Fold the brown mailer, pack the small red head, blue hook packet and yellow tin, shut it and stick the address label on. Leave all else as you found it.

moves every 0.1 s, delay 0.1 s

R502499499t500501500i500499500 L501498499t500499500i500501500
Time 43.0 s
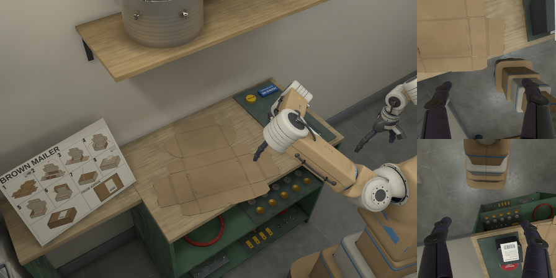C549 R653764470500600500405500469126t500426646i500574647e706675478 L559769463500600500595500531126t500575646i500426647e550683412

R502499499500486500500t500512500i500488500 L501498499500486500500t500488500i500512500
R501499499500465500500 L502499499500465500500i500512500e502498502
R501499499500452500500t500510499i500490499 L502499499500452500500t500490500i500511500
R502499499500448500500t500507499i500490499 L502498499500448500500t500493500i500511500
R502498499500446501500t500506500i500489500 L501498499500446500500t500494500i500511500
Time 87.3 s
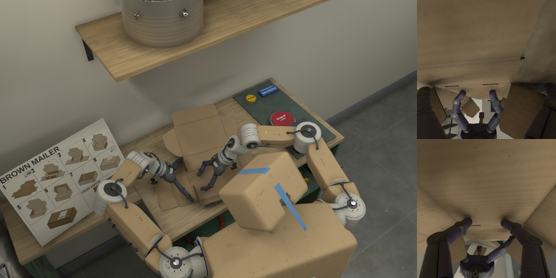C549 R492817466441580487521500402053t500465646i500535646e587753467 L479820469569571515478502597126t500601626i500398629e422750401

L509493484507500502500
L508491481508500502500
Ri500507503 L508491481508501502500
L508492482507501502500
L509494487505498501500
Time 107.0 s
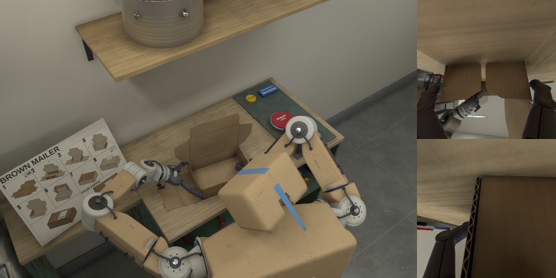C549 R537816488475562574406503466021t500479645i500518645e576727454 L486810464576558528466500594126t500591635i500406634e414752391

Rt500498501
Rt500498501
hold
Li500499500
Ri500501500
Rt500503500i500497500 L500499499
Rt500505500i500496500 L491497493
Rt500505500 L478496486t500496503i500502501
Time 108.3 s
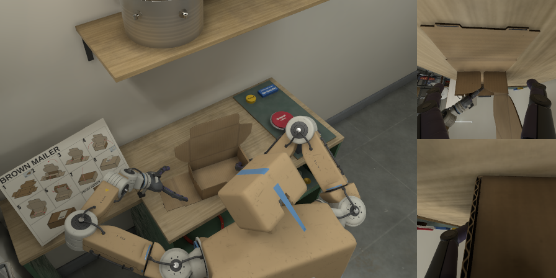C549 R537816488475562574406503466012t500486646i500515646e576727454 L465807455567563539449500586126t500580643i500415641e407749375

Rt500501500i500496500 L462495486497482505500t500491502i500514505
Rt500499500i500496501 L467499488497482505500i500509502
Rt500503499i500497499 L471501488496483505500t500497500
Rt500513495i500487494 L474502488497483505500t500498500
Rt500520490i500477486 L475501488498482505500t500501502i500509502
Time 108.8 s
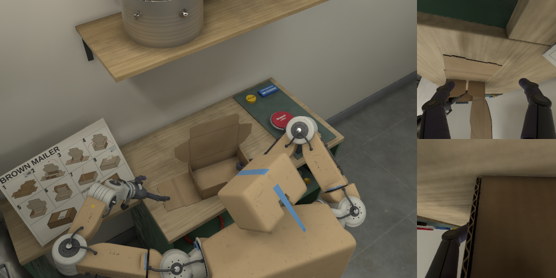C549 R537816488475562574406503466007t500488646i500511647e576727454 L445806449547570554425499566120t500569646i500432647e404751357

R502503502502499504500t500522488i500473484 L476501488499482504500t500504500i500501500
R502502503501498507500 L478503488500482503500t500497501i500504501
R503502504500499508500t500521489i500473484 L483515489501485503500t500487502i500514503
R503502503501499508500 L488527491501489502500t500479503i500528503
R503502503502500507500 L494523494500494501500t500502498i500494498
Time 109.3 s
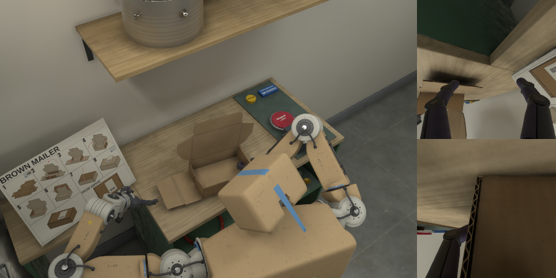C549 R537816488470563572406496465003t500490645i500510645e581727456 L433812443525572565409495540102t500562649i500443649e403756345

R502502503502500504500 L498509498500497501500
hold
hold
hold
hold
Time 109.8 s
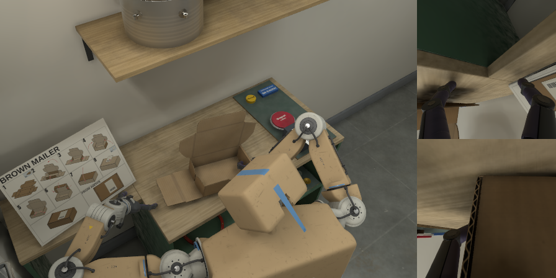C549 R537816489468563571407492465003t500490645i500510645e584728458 L432816443521572566407494536116t500567646i500434647e403758344

L502498500
hold
L502498500
hold
hold
L519499503t500496500i500504500e500491511
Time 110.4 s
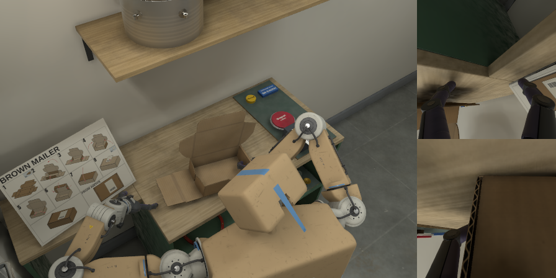C549 R537816489468563571407492465003t500490645i500510645e584728458 L432816443521572566407494537117t500568646i500434647e403758344

Rt500523487i500468481 L535498506t500486500i500512500
R501502502504500501500t500524486i500468480 L533495504499496503500i500512500
R501502502504500499500 L521494500499493505500i500512500
R500502501505499499500 L513489502499491506500t500496500i500512500
R500502501505499499500 L511485505498490505500t500497500i500512500
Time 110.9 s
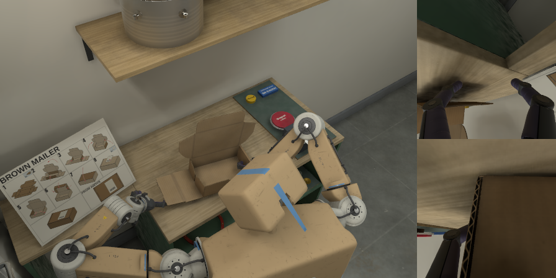C549 R537816489470563572406495465003t500490645i500510645e583727457 L444814445512574566405489529087t500553646i500450647e404750356

R500502501505500498500 L511478508498489505500t500495500i500512500
L514473510499490504500t500493500i500512500
R500502501505500499500 L518467512499490504500t500491500i500505500
R500502501505500498500 L523463513498489503500t500491500i500505500
R499502501505500498500 L529461516498489502500t500492500e546447539
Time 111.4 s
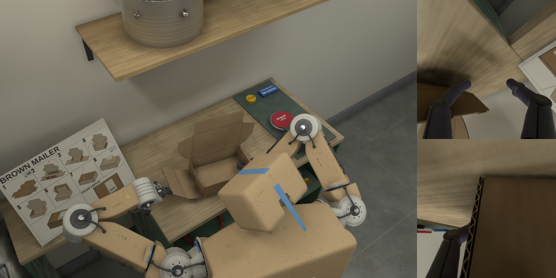C549 R537816489472563573407500464003t500491645i500510645e580727456 L452800450494576565402483511062t500543646i500464647e414729376

R499502501505500499500e483505493 L534462519498489502500t500499500e553450536
L539466522500490501500t500493499i500512498e556460534
L542474522502490500500t500484497i500525493
L542485522503491500500t500475494i500533488
L540496521504492500500t500502501i500488502e554489528
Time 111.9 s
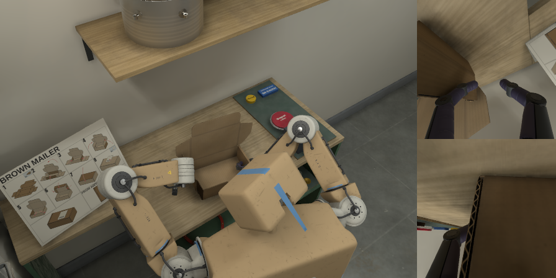C549 R537816488474562574407503464003t500490645i500510645e577727454 L469786460482575563402482495029t500529644i500482643e437712390

L533508520506492499500i500473507e552494524
R501502501503500501500 L525517515507492498500i500465507e543503523
L517524508507492498500i500476502
L512528502507492497500i500484500
L508525498507493497500e528512517
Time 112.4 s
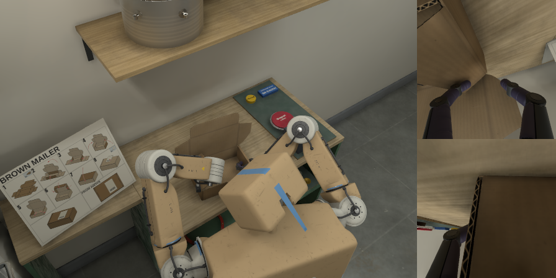C549 R537816488475563574406503465003t500490645i500510645e577727454 L482793468474569568404486478056t500534646i500461647e462711404

L506521497507493497500i500493500e531507510
L504519497506493497500i500497500e528509510
L503517497505494497500i500501500e519513512
L501510498504496498500i500504500e505514512
L500503499i500506500e492514510
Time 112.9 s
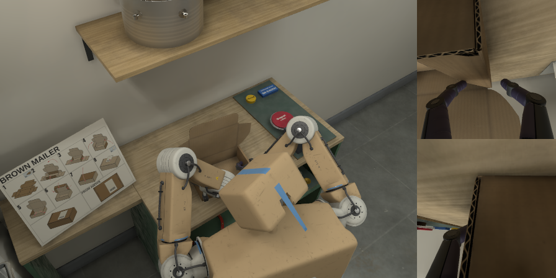C549 R537816488475562574406503465003t500491645i500510645e576727454 L484804467470563572406495465063t500535646i500455647e476716410

L500502499501499500500t500497500i500504500e490513509
L502508499503498498500i500511500e503513509
L504512499504496497500i500512500e511516510
L504509499t500497499i500504499
L501503499501499500500t500493499i500506499
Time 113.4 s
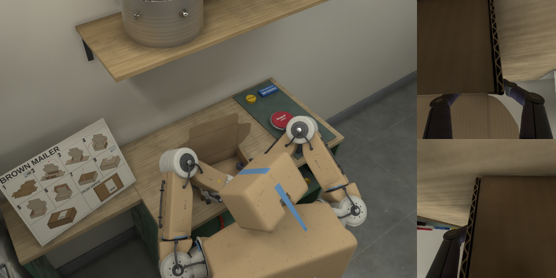C549 R537816488475562574406503465003t500491645i500510645e576727454 L485808467469560573408500461051t500532646i500464647e477723415

hold
hold
L499507497499503501500
L498513495500506500500e497506503
L499512496500505500500t500496500i500508499e498507504
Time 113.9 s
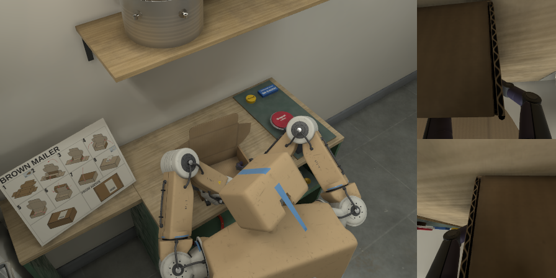C549 R537816488475562574406503465003t500491645i500510645e576727454 L485810467471560574407500463043t500525645i500466646e477725416

L501505498t500494499i500508499e497507504
L503502500t500494499i500509499
Lt500493499i500510499
Lt500493499i500510498
L500499499t500491498i500511498
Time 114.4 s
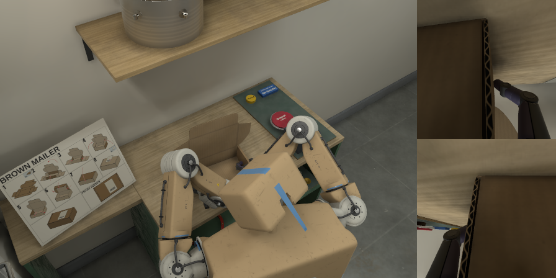C549 R537816488475562574406503465003t500491645i500510645e576727454 L485813466473560575406501466029t500520645i500474646e477727418

L499499498t500490497i500512497
Lt500489497i500513497
L500498498t500488496i500513496
L500497498t500487496i500513496
Lt500487496i500514496
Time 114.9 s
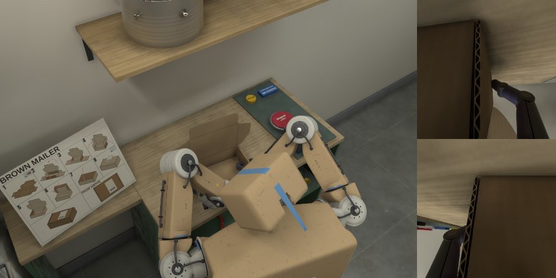C549 R537816488475562574406503465003t500491645i500510645e576727454 L485813466473560575406500466018t500514644i500479645e477727417

L500498499500502499500t500486495i500516495e496495497
L500498500501506496500t500486494i500518494
R501502501 L499498500502510493500t500487495i500517494
L498498500503511492500
L498498499503511492500
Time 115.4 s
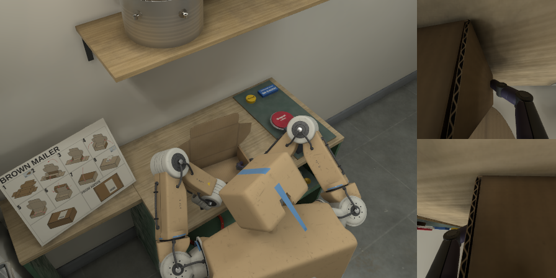C549 R537816489475562574406503465003t500490645i500510645e577727454 L484812466485560579403507476017t500513645i500479646e470725416

L500498499502507495500i500518493
hold
Li500520492
Lt500487494i500524490
Lt500484492i500528487
Lt500481491i500532485
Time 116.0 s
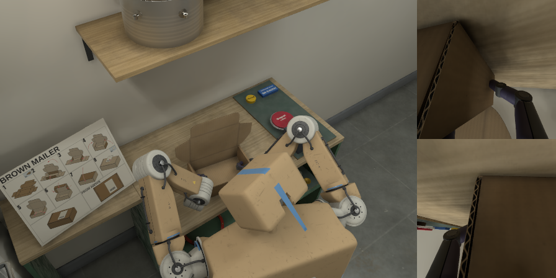C549 R537816489475562574406503465003t500490645i500510645e577727454 L484812466494559581402513483017t500511644i500478646e456727414

L502499499500501499500i500533484
L503498498501503497500t500480490i500534483
L503496498502504495500i500534482
L503496498502504496500t500479488i500535481
L503497498t500478488
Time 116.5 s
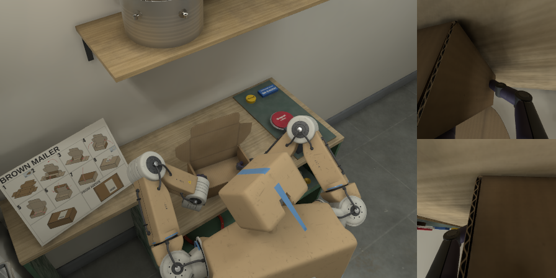C549 R537816489475562574406503465003t500490645i500510645e577727454 L484812466498558582402517486014t500511644i500480646e451728413

hold
Lt500477487
Lt500473485i500527484
hold
Lt500473485i500529483
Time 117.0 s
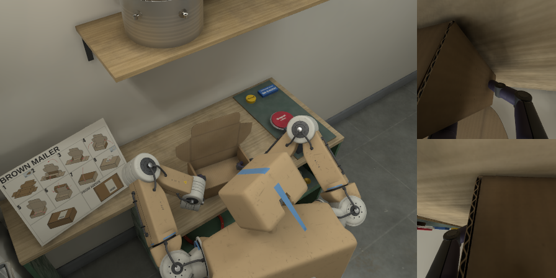C549 R537816489474562574406503465003t500490645i500510645e577727454 L483811466500557582402518487004t500509644i500488643e448728412

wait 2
Rt500522488i500471483 Lt500478488i500525486
Rt500520490i500474486 Lt500481490i500521489e489510500
Rt500518491i500476487 Lt500482492i500518492e484517501
R500501499i500477488 L504499498500498501500t500484493i500516493
R499500495503500501500t500517492i500478489 L503500498498492504500i500514494e541490511
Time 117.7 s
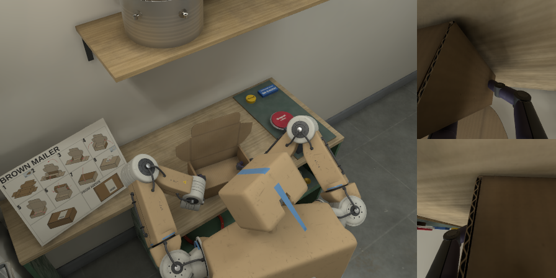C549 R537816489475562574406503465003t500490646i500510645e577727454 L483811466499558582403518486005t500509644i500488644e449731414

R498500492503502501500i500479489 L501500499498490507500t500486493e555483509
R497501489503504502500t500517492i500480490 L498500500498491509500i500513494e551485504
R496501489503504502500t500517492i500481490 L496501500497492509500
R496501490502504501500t500516492i500481491e483510494 L496502500497493508500i500511495
R497501493 L498503501498493506500i500511496
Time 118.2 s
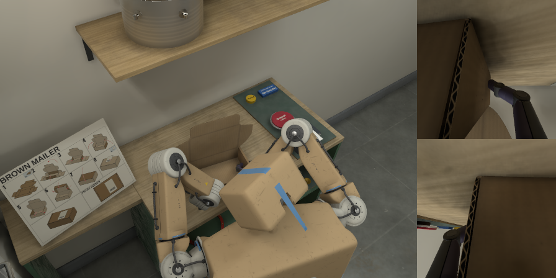C549 R537816486478561576405504470003t500489646i500509645e571727450 L482812466481560578404505472004t500509644i500488644e469725416

L500503501499493505500i500510496
L501505499499495504500i500510497e511511506
L501509499e502515508
L501512499e499515508
L501512499
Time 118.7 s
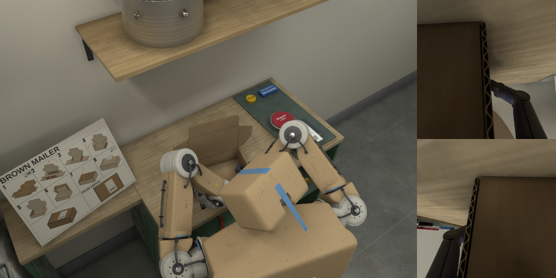C549 R536816484480562576404504472003t500489646i500509646e569728450 L481814466469559574407497464004t500508644i500487644e476729418

L501512499t500489495i500513494
L501511499
R498500498 L501507499
L501502499
R498494498i500483491 L500495500e511496498
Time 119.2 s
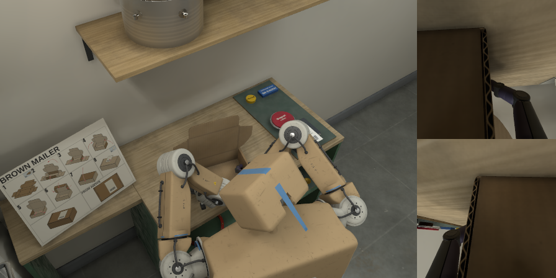C549 R536816484480562576404504472003t500489646i500509646e569728450 L481815466470562572407497464004t500508644i500488643e474729418

R498486498e499491493 L500487500e512487493
R499484498e499488491 L501485499e510487493
Le505494497
R499496498501500501500
L501498500
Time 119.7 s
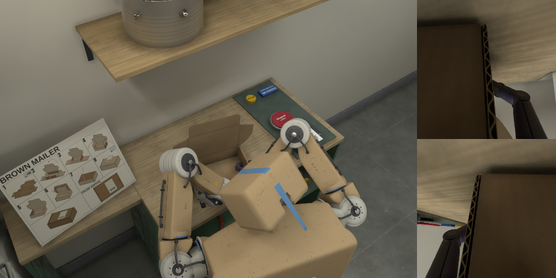C549 R536812484480561577404504472003t500489646i500509646e570724448 L481811466470560574407497464004t500508644i500488644e477724416

hold
B501496503
L502499499 B502486513
B504473525
B506460536
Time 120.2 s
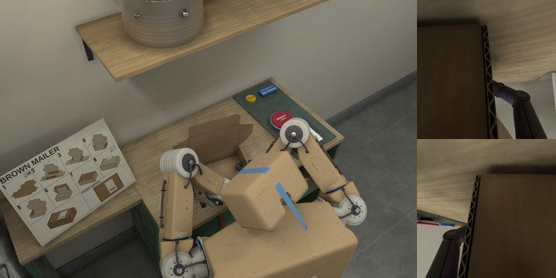C549 R536812485479560577404504471003t500489646i500509646e570724449 L481811466468560574407497462004t500508644i500488644e478724416

B509449546
B511442553
B511440555
B511439555
B510443552
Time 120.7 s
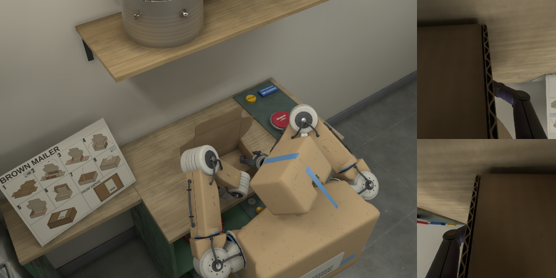C549 R540812497464560571412503453003t500489646i500509646e581725470 L490811469455560566416497446004t500508644i500488644e498724419

B509448547
B507458538
B505470527
B502486513
hold
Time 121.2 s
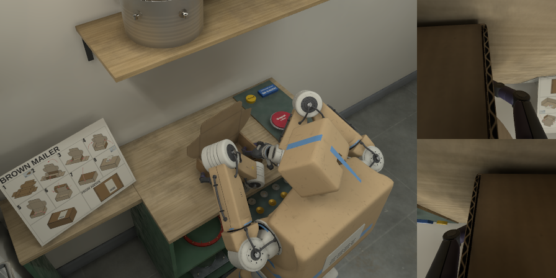C549 R541812507455560566419503442003t500489646i500509646e584725483 L496811471446560559424496435004t500508644i500488644e508724422

hold
hold
hold
hold
hold
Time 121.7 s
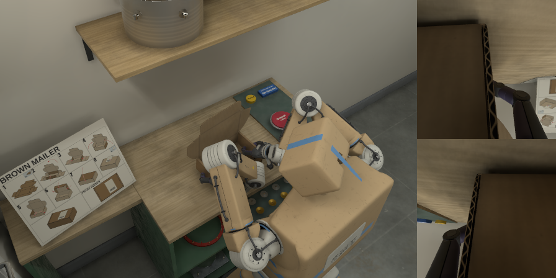C549 R541812507455560566419503441003t500489646i500509646e585724483 L495811471446560559425497434004t500508644i500488644e509724422

R500502498 L503503500
R500507498e496512506 L504508501e496513506
R499508498 L503511502e493519508
R499507498 L502511501e493517507
R499504497 L503510500i500512495
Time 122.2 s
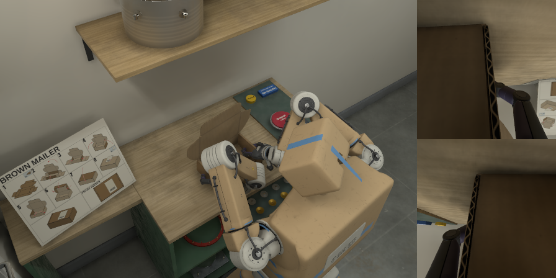C549 R541815507455560566419504441003t500489646i500509645e583728484 L496814471446560559425497434004t500509644i500488643e508728424

L503511499
R498501497 L503511499
L502509499
R498497497i500484492 L502502499
R498495497t500513494i500488494 L502496499503500502500t500491496i500509496
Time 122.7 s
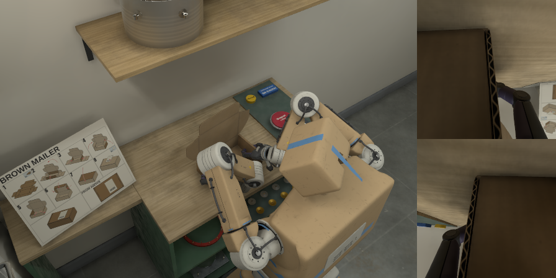C549 R541816507456562565419504442004t500488646i500509645e584728486 L496816471447563558424497435004t500509645i500489643e504729423

Rt500505498i500496498 L502495499t500497499i500503499
R499495497t500499500i500501500 Lt500501500i500499500
Rt500497500i500503500 Lt500503500i500497500
Rt500496499i500505500 Lt500504499i500495500
Rt500490499i500512501 Lt500511500i500490502
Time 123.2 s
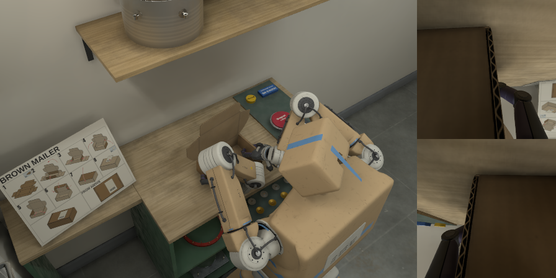C549 R541815506455561565419503441010t500484647i500511645e583728484 L496815471447561559424497435010t500513645i500487644e506729424

Rt500490499i500511501 Lt500512500i500493502
Rt500494500 Lt500507501i500495502
Rt500499500 Li500497502
Rt500502500i500502500 Li500498501
hold
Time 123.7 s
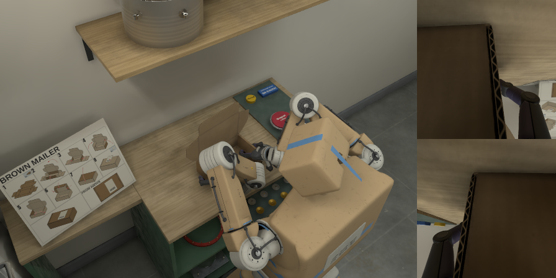C549 R541815506454560566419503441030t500476646i500522646e583728484 L496815471446560559425497434029t500524646i500478646e506729424

Rt500501500
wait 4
L500499498
hold
hold
hold
R503483496e507482492 L505477495e510474488
R506467493e517462483 L508457490500500499500e515450472
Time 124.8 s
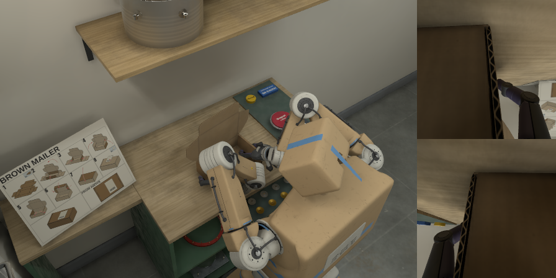C549 R541812506454560566419503441030t500477646i500523646e584725482 L496811471446560559425497434029t500524646i500477646e508725422

R508463491497497499500e530458492 L508452488497502493500e488449455
R507468493493495498500e541466512 L505458490494506487500t500502500i500498500e457463444
R504473496491493498500 L500472491493512488500
R506475500490491498500t500494500i500506500 L496486489494516493500i500498500
R517479511492490494500t500482500i500518500 L495492487495518496500
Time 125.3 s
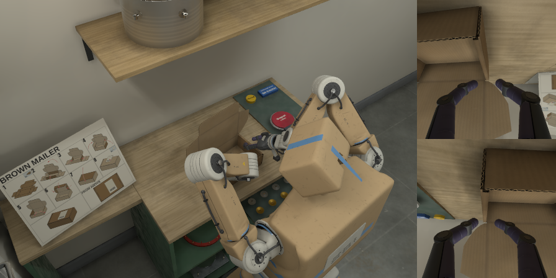C549 R543798503451567556424499435030t500476646i500523646e599710484 L498795466462571559417503444033t500525646i500476647e497709402

R529483522494489490500t500471500i500529500 L495493487496519497500
R535486528495488488500t500465500i500536500 L495493487497520498500
R535488530496488487500t500467500i500536500e564512526 L494494487498520498500
R533492531496488488500t500478499i500524499e554515518 L493494486499520498500
R530495532496487489500t500491500e544521518 L493494486499519498500
